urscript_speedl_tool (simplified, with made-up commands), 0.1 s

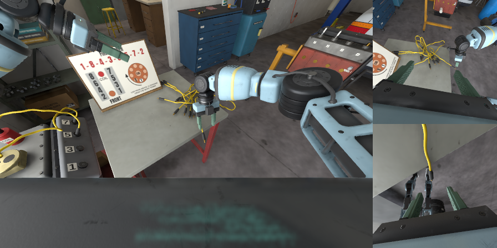R 100 487 375, 11 94 -33, 94 0 33, 60. L -218 175 446, 66 64 39, 51 1 -86, 100. Base. Head 0 52. Camera 1416, 0 79 62, 100 0 0

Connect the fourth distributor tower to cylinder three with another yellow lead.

right: speedl(in_tool([0.030, 0.011, 0.072, -0.01, -0.24, -0.05]), a=5)
right: rq_move(117)
left: speedl(in_tool([0.000, 0.000, 0.000, 0.00, 0.00, 0.00]), a=5)
left: rq_move(23)
set_base([0.000, 0.000, 0.00])
set_head([0.00, 0.00])
